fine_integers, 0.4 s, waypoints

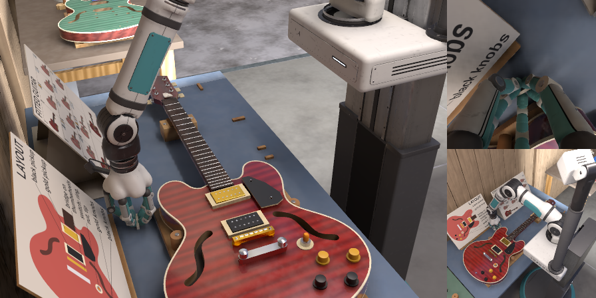R 635 66 19, 0 0 -100, -98 18 0, 15, tips 0 -10 145, 10 -3 147, 9 15 147, -9 16 147, -9 -2 148. Base. Camera 742 967 802, -29 -78 -56, -93 37 -3
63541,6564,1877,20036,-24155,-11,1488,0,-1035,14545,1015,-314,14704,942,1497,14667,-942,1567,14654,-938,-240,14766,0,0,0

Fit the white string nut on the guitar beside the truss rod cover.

63362,6192,5358,19812,-24313,-13,54,0,-791,14409,614,83,14418,655,975,14427,-730,1041,14415,-531,257,14468,1,0,0
